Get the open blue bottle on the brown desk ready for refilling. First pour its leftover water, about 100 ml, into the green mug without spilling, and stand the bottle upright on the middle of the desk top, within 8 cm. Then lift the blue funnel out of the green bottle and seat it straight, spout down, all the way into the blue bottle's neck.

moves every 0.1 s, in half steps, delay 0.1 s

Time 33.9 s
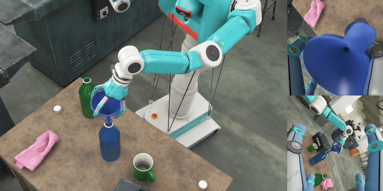C549 R484665536534507406407485466126t500427623i572500623m500572623r428500623e474730609 L473709412461591485547534581103t500559624i557500623m500443624r455500623e558679449

L501532502i491496501r504497500
L501528502i491496501r504497500
L501520502i491496501r504497500
L503516501i491496501r504497500
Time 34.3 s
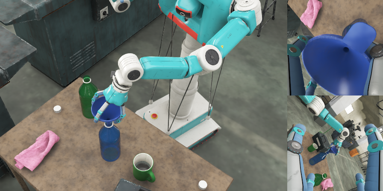C549 R484665536534507406407485466126t500427623i572500623m500572623r428500623e474730609 L473717412460591485547534581103t500559624i557500623m500443624r455500623e559683449

L503510501i491496501r504497500
Li491496501r504497500
Li491496501r504497501
Li491496501r504497501
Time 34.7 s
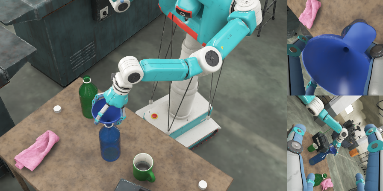C549 R484665536534507406407485466126t500427623i572500623m500572623r428500623e474730609 L473719412460591485547534581103t500559624i557500623m500443624r455500623e559685449

L501498502i490496501r504497500
Li491496501m499509501r505497500
Li491496501m499509501r504497500
Li491496501m499509501r504497500
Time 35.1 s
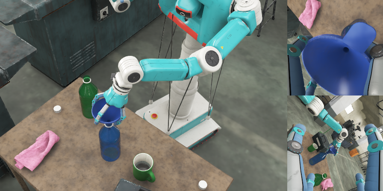C549 R484665536534507406407485466126t500427623i572500623m500572623r428500623e474730609 L473719412460591485547534581103t500559624i557500623m500443624r455500623e559685449

Li491496501m499509501r504497500
Li491496501m499509501r504497500
Li491496501m499509501r504497500
Li490496501m499509501r504497500
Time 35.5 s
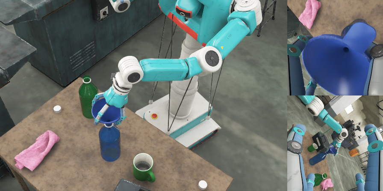C549 R484665536534507406407485466126t500427623i572500623m500572623r428500623e474730609 L473719412461591485547534581103t500559624i557500623m500443624r455500623e559685449

Li490496501m499509501r504497500
Li491496501m499509501r504497500
Li491496501m499509501r504497500
Li491497501m499509501r504497500
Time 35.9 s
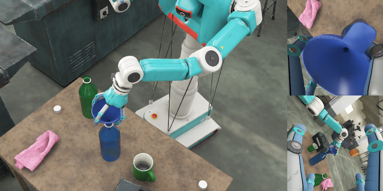C549 R484665536534507406407485466126t500427623i572500623m500572623r428500623e474730609 L473719412461591485547534581103t500559624i557500623m500443624r455500623e559685449

Li496498500m500504500r502499500
Li501500500m500499500r499500500
Lt500502500i502500500m500498500r498500500
Lt500504500i502500500m500498500r497500500
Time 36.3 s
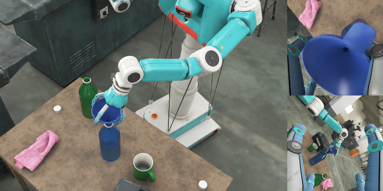C549 R484665536534507406407485466126t500427623i572500623m500572623r428500623e474730609 L473719412461591485547534581105t500559624i559500623m500441623r454500623e559685449

Lt500505499i503500500m500497500r496500500
Lt500508499i508500500m500491500r486500500
Lt500515497i516500498m500484497r473500499
Lt500518494i522500493m500478492r470500494
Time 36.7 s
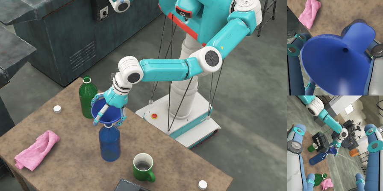C549 R484665536534507406407485466126t500427623i572500623m500572623r428500623e474730609 L473719412461591485547534581120t500568623i565500623m500434623r444500623e559685449

Lt500514494i514500495m500485494r479500494
Lm500493497
Lt500501499
Lt500498500
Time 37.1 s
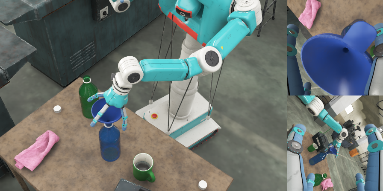C549 R484665536534507406407485466126t500427623i572500623m500572623r428500623e474730609 L473719412461591485547534581126t500584617i582500618m500418618r419500618e559685449

Lt500498501
hold
L504486502
L508470505
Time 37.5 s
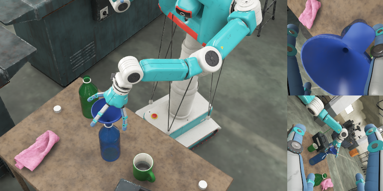C549 R484665536534507406407485466126t500427623i572500623m500572623r428500623e474730609 L473719412461591485547534581126t500582618i582500618m500418618r418500618e559685449

L513454506
L520440509
L529430512e521490484
L537422516501500502500
